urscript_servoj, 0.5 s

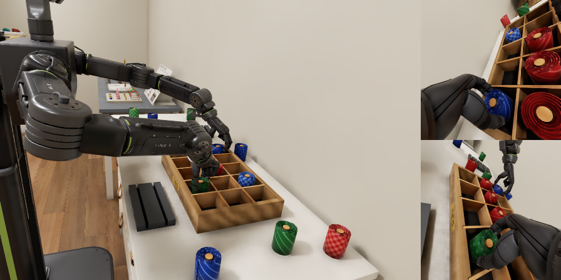R joints 65 82 -79 104 103 -44 -33, 471 -352 71, 0 0 -100, 70 71 1, 46, tips 13 9 105, 19 68 106, 6 68 105, -9 36 47, -18 35 42. L joints 80 2 -92 55 75 -46 14, 628 -106 70, 0 0 -100, -71 70 0, 46, tips 13 -10 104, 20 -69 105, 5 -68 105, -9 -36 47, -18 -35 43. Torso joints 722. Base. Camera 206 -1014 488, 36 86 -36, 93 -36 9
servoj([1.1300, 1.4354, -1.3798, 1.8211, 1.7968, -0.7647, -0.5800]) # right
rq_move(110) # right
set_thumb([0.013, 0.009, 0.105]) # right
set_index([0.019, 0.068, 0.106]) # right
set_middle([0.006, 0.068, 0.105]) # right
set_ring([-0.009, 0.036, 0.047]) # right
set_little([-0.018, 0.035, 0.042]) # right
servoj([1.3991, 0.0284, -1.5991, 0.9647, 1.3036, -0.8098, 0.2371]) # left
rq_move(111) # left
set_thumb([0.013, -0.010, 0.104]) # left
set_index([0.020, -0.069, 0.105]) # left
set_middle([0.005, -0.068, 0.105]) # left
set_ring([-0.009, -0.036, 0.047]) # left
set_little([-0.018, -0.035, 0.043]) # left
set_torso([0.722])
set_base([0.000, 0.000, 0.0000])

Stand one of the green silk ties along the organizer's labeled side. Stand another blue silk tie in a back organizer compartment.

rq_move(90) # right
set_thumb([0.012, 0.006, 0.105]) # right
set_index([0.020, 0.072, 0.106]) # right
set_middle([0.006, 0.071, 0.105]) # right
servoj([1.3994, 0.0271, -1.5981, 0.9623, 1.3048, -0.8110, 0.2352]) # left
rq_move(93) # left
set_thumb([0.013, -0.007, 0.104]) # left
set_index([0.020, -0.071, 0.105]) # left
set_middle([0.005, -0.070, 0.105]) # left
set_little([-0.018, -0.034, 0.044]) # left
set_base([0.000, 0.000, -0.0002])
